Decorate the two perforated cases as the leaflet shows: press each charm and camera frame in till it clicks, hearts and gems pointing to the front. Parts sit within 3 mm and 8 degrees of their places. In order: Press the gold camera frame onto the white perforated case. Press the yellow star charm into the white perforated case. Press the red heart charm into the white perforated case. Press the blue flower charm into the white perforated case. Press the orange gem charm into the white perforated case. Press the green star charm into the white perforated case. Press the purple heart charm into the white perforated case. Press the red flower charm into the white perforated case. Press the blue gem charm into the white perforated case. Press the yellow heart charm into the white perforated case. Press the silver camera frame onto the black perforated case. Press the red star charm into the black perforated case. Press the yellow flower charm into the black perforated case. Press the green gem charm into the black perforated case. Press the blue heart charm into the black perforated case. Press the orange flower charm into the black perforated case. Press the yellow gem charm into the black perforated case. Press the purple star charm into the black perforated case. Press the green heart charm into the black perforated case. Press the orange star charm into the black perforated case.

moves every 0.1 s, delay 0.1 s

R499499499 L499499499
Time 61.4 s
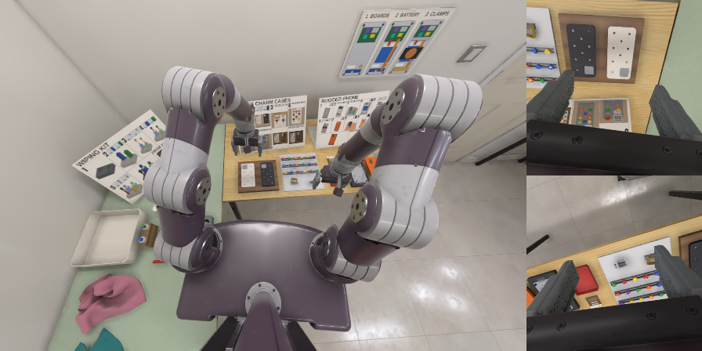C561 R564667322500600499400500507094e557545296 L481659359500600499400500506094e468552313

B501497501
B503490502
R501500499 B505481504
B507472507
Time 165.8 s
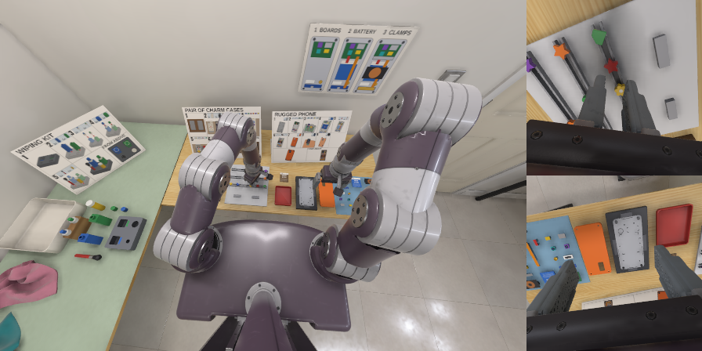C561 R564667322500600499400500507094e557546295 L486716350499600500446500416024e478592331

L511506496500489499500
L505504497500494499500
L501501499
hold
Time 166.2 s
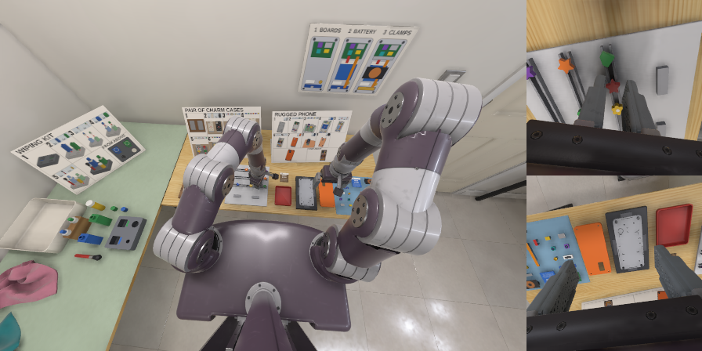C561 R564667322500600499400500507094e557546295 L491719349499600500458500409024e483595330

hold
hold
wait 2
L498500499
hold
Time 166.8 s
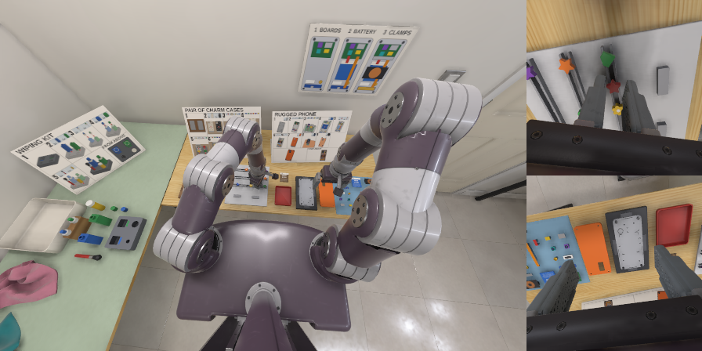C561 R564667322500600499400500507094e557546295 L491719349500600500458500409024e483595330

hold
hold
L500503500
L500507500500499500500
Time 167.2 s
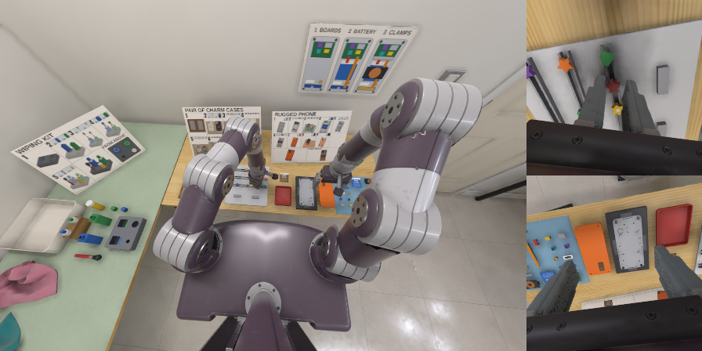C561 R564667322500600499400500507094e557546295 L491719349500600500458500409024e483595330

L500507500
L499504500
L499501499
hold
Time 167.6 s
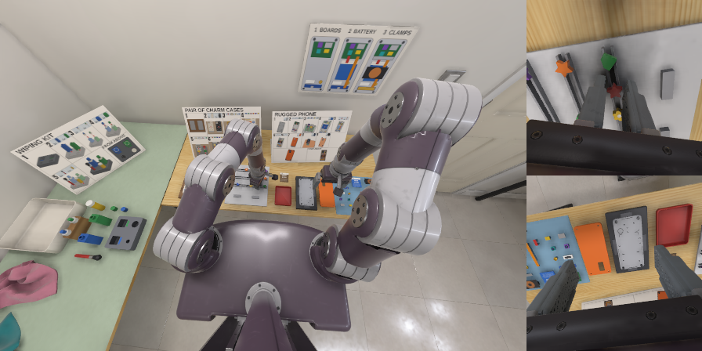C561 R564667322500600499400500507094e557546295 L491722349500600500459500409024e483598330

hold
L500499500500500500476
hold
hold
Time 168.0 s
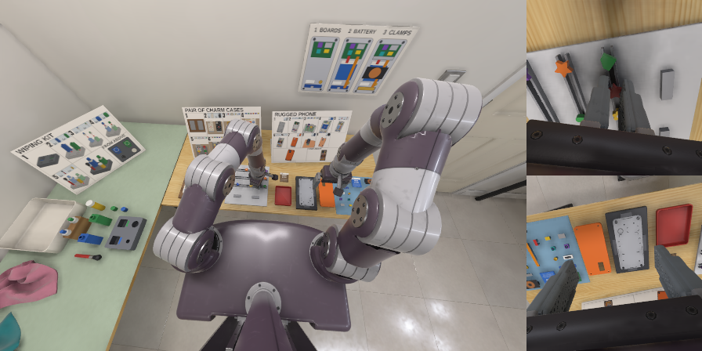C561 R564667322500600499400500507094e557546295 L491722350500600500459500409016e483598330

hold
L499499499
L499494499
L498489499
L490486502500497500500
L480487505500494500500
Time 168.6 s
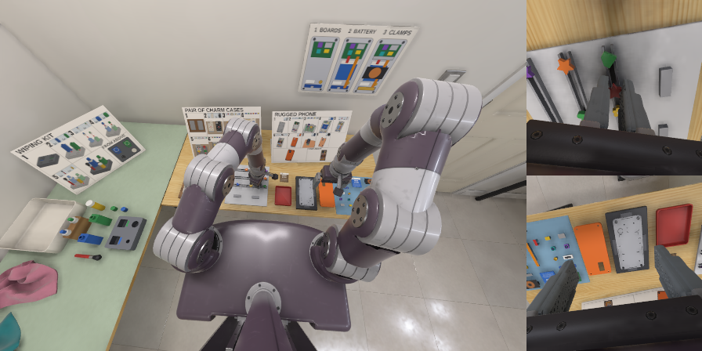C561 R564667322500600499400500507094e557546295 L491719349500600500459500409017e482595330

L469489509500493500500
L459490512500493500500
L452493514500493500500
L449495516500493501500
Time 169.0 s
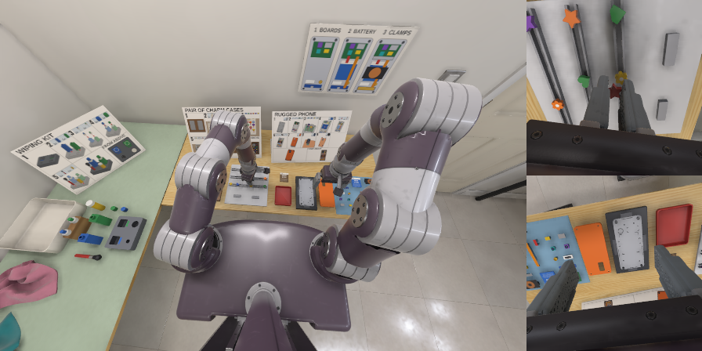C561 R564667322500600499400500507094e557546295 L478714353500600500468500405017e472591332

L448496517500493501500
L447498516500493501500
L447500515501493501500
L450502515501493501500
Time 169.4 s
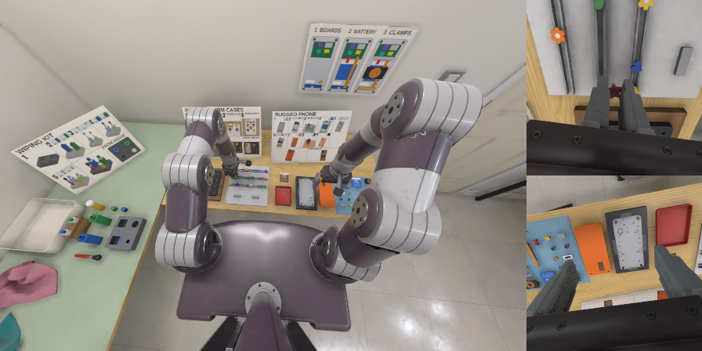C561 R564667322500600499400500507094e557546295 L456713361501600499478499402017e455591335

L458503513500493501500
L467504510500494501500
L477504507501495501500
L486504504501496501500
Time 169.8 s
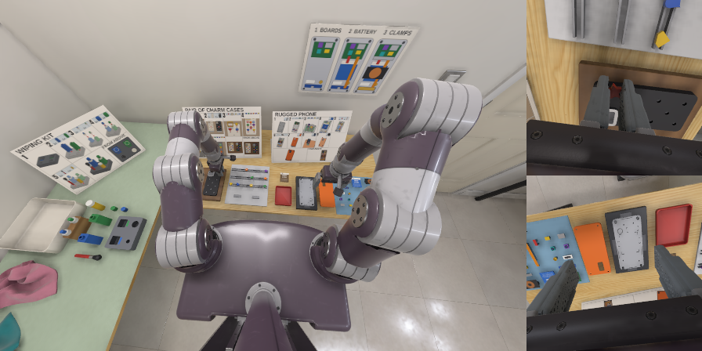C561 R565667322500600499400500507094e557546295 L438715366500600499489499401017e442595336

L493503502
L498501500500499500500
hold
hold
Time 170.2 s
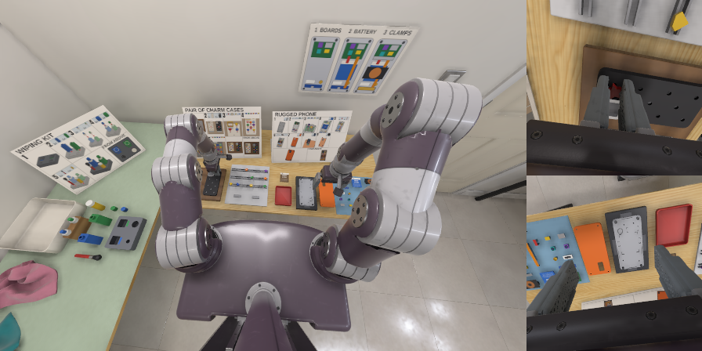C561 R565667322500600499400500507094e557546295 L434716368500600500493500400017e439597336

hold
hold
L501499499
L502499499
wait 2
